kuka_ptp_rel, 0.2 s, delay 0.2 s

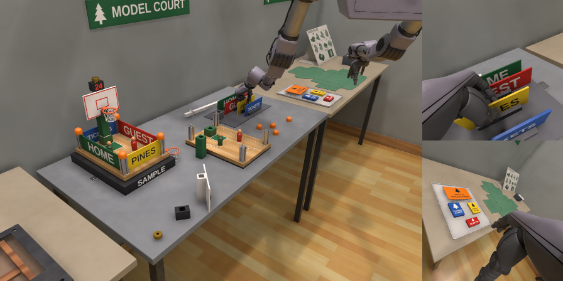R joints 25 -14 54 -20 -43 12, 618 -139 180, 0 0 -100, 100 0 0, 96, tips 15 -12 123, 26 105 124, 5 106 125, -16 106 122, -40 102 103. L joints 10 12 44 -26 -25 88, 492 437 64, 25 -19 -95, -51 -86 4, 8, tips 15 -36 123, 22 -60 125, 5 -58 125, -11 -40 66, -27 -38 60. Torso joints 718. Base. Camera -1214 376 753, 86 13 -49, 15 -99 1

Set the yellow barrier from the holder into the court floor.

L: GRIP(0.0)
L: SET_thumb({thumb_x 0.3, thumb_y -5.1, thumb_z -0.3})
L: SET_index({index_x -0.3, index_y 4.2, index_z 0.2})
L: SET_middle({middle_x 0.0, middle_y 4.2, middle_z 0.0})
